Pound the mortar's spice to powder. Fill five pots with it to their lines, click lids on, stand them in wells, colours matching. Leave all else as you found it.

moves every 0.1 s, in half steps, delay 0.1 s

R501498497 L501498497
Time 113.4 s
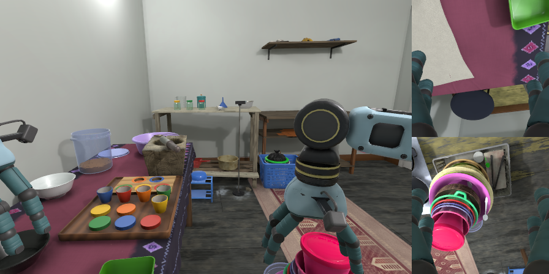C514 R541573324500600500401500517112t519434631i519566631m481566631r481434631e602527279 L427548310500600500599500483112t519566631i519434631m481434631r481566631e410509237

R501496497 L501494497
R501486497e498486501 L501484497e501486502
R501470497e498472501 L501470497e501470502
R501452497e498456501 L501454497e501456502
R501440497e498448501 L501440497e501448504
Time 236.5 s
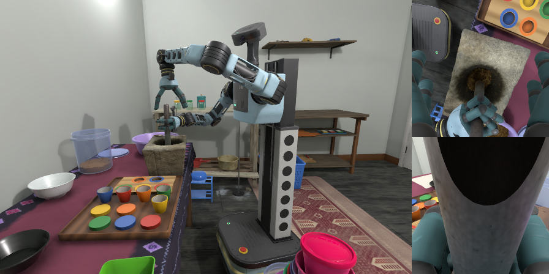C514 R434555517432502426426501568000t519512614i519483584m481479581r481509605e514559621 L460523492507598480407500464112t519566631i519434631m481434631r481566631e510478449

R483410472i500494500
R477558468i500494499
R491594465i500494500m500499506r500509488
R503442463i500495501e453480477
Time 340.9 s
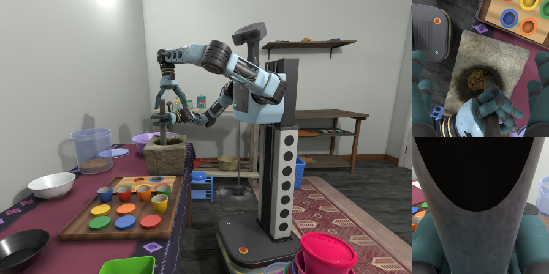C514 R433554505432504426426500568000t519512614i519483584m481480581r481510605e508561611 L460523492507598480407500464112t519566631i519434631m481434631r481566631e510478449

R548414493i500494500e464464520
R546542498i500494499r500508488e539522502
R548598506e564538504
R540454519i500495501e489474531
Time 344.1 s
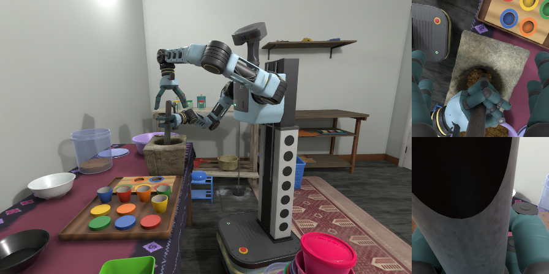C514 R441548505432505427427500568000t519512614i519483584m481480581r481511604e511562612 L459523492508598481407500464112t519566631i519434631m481434631r481566631e510478449

R531434530i500496501e478462543
R526410536m500497503e463448556
R514544537m500496503e541500529
R510604537m500496502e564516523
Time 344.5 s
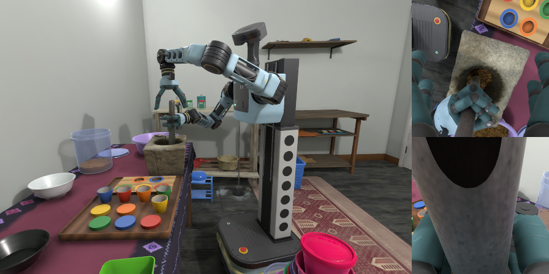C514 R444548510432505426426500568000t519512614i519483584m481480581r481511604e514561618 L459523492508598481407500464112t519566631i519434631m481434631r481566631e510478449

R497460537e478456543
R490394535m500495501e434424555
R478514535m500496502r500509488e494480527
R479612528m500496502r500509488e541522497
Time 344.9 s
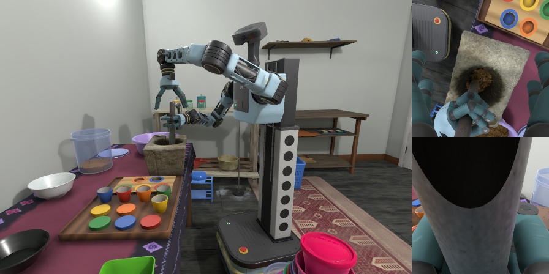C514 R442546516432504426426500568000t519512614i519483584m481479581r481510605e514557623 L459523492508598481407500464112t519566631i519434631m481434631r481566631e510478449

R476516516e485482513
R475378508m500496503r500509488e410416533
R463466503m500497503r500509488e445462513
R464600499r500509488e513530469
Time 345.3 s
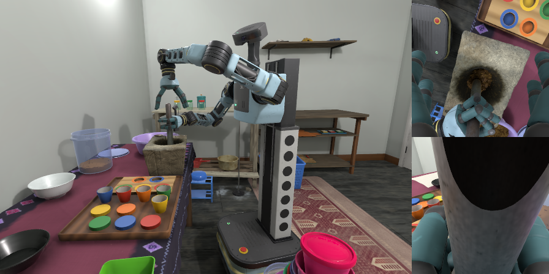C514 R437544517432504426426500568000t519512614i519483584m481479581r481509606e511554624 L459523492508598480407500464112t519566631i519434631m481434631r481566631e510478449

R474560485e493514477
R484386476m500498505e418436501
R493324479i500494499e394404517
R500354485e419420516
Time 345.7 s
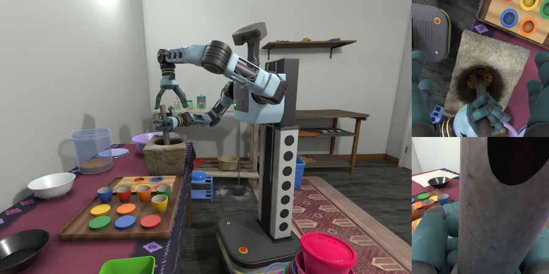C514 R432540515432504427426500568000t519512614i519483584m481479581r481509606e505552621 L459523492508598480407500464112t519566631i519434631m481434631r481566631e510478449

R509436495i500494500m500499505e461456510
R510470499i500495501e485480505
R506484500i500496501e490488503
Rr500509488e490488503
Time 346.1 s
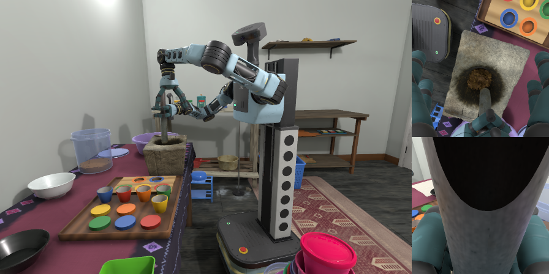C514 R432533514432504426426500568000t519512614i519483584m481480581r481510605e501548622 L460522492507598480407500464112t519566631i519434631m481434631r481566631e510477449

Re490488503
R504494499505500496500e490488503
R506494498m500497504e490488503
R502546493e510518493
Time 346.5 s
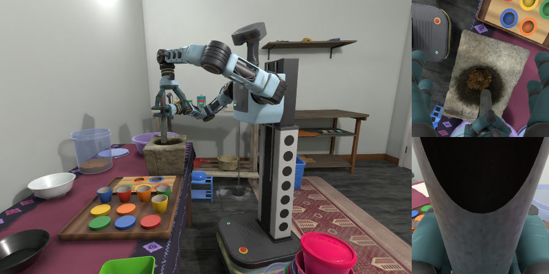C514 R432533514432504426426500568000t519512614i519483584m481480581r481510605e501548622 L459523492508598480407500464112t519566631i519434631m481434631r481566631e510478449

R490674482503500497500m500497503e561586455
R491706471m500496503e573602439
R501536464m500496502e494520468
R519412462e441460492
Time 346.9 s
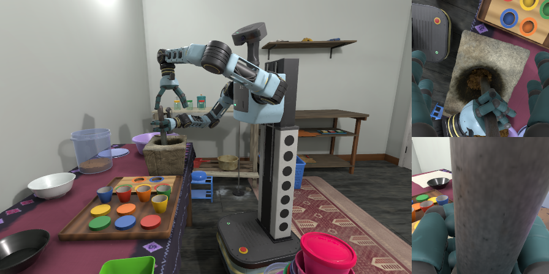C514 R430555511433505426426501568000t519512614i519483584m481480581r481510605e509560615 L459523492508598480407500464112t519566631i519434631m481434631r481566631e510478449

R523502459i500494499r500509488e490508476
R531598465e542550459
R534496474i500495501e494504487
R541398485i500494500e453460511
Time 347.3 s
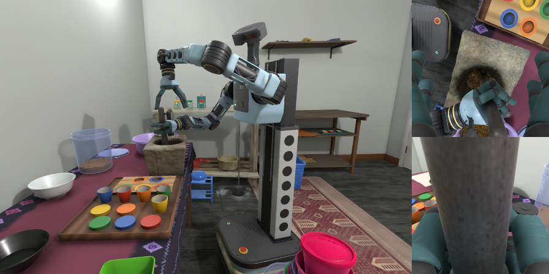C514 R434555505432506427427500568000t519512614i519483584m481480581r481510604e509562611 L460522492507598480407500464112t519566631i519434631m481434631r481566631e510478449

R542504488i500494499m500497503e515508501
R547598495e567544491
R542492507i500495501e510498518
R542394520e458450541
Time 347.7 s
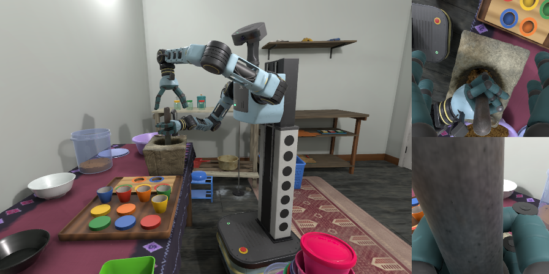C514 R440555504432505427427500568000t519512614i519483584m481480581r481510605e512563612 L460522492507598480407500464112t519566631i519434631m481434631r481566631e510478449

R534492527i500496501m500496502e517490534
R533604529e577528517
R521508533e515486539
R514390537e447430557
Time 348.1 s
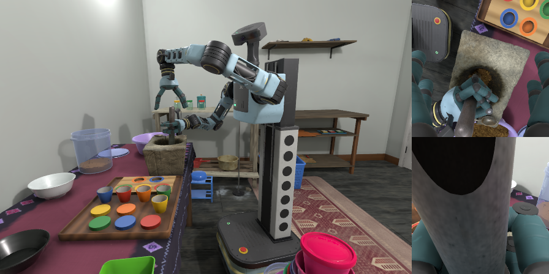C514 R445555509432505427426500568000t519512614i519483584m481480581r481510605e516563616 L460522492507598480407500464112t519566631i519434631m481434631r481566631e510478449

R500478540e493468544
R498606539m500495501e562520511
R491546532e521492525
R485388526e427414547
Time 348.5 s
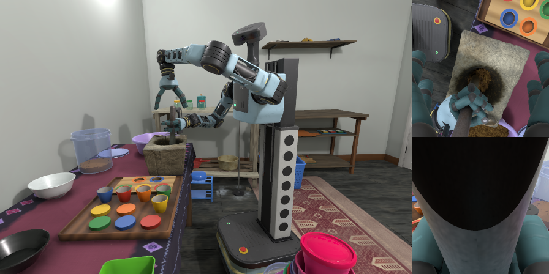C514 R443554514433503426426500567000t519512614i519483584m481479582r481509606e518560621 L460522492507598480407500464112t519566631i519434631m481434631r481566631e510478449

R474436525m500495501r500509488e441436540
R468586523m500496502r500509488e522518491
R472600511e525528486
R475442500e448458508
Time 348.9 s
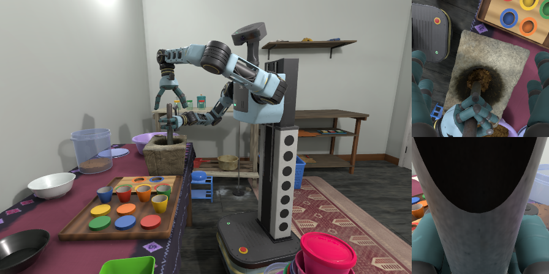C514 R438555518433503426426500567000t519512614i519483584m481479582r481509606e516559622 L460522492507598480407500464112t519566631i519434631m481434631r481566631e510478449

R479378492i500495501m500497503e417432516
R475472487i500494499e469492489
R478632484m500498504e542564447
R485602480i500495501e526552456
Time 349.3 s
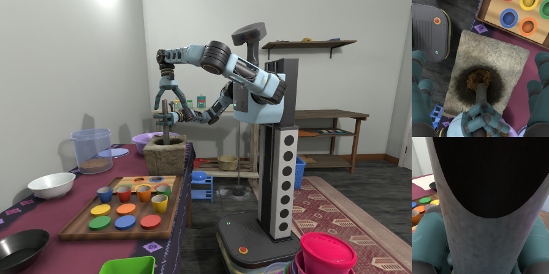C514 R433551516432505426426500568000t519512614i519483584m481479581r481509606e511557621 L459523492508598480407500464112t519566631i519434631m481434631r481566631e510478449

R491422471i500496501m500498505e440464490
R497392463i500494499e422448500
R495536459m500499506e495524459
R510594459r500509488e525548454
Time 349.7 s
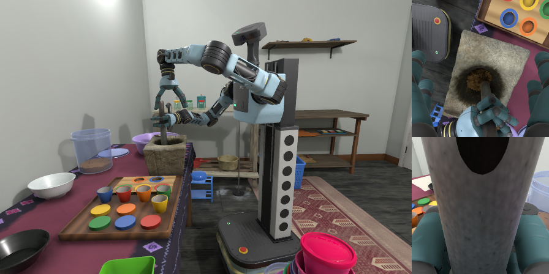C514 R430547511433504426426500568000t519512614i519483584m481479581r481510605e506557617 L459523492508598480407500464112t519566631i519434631m481434631r481566631e510478449

R520454464i500495501e469488481
R529404467i500494500e451466497
R532536469i500494499m500498505r500509488e525528473
R541596476e553548475
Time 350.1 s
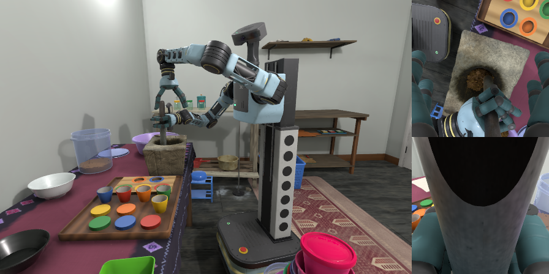C514 R433547505432504426426500568000t519512614i519483584m481480581r481510605e506559612 L459523492508598480407500464112t519566631i519434631m481434631r481566631e510478449

R542454488i500495501e485488505
R546404500i500494499e464464526
R544538505r500508488e544520507
R544596513i500494500m500498504e570534509
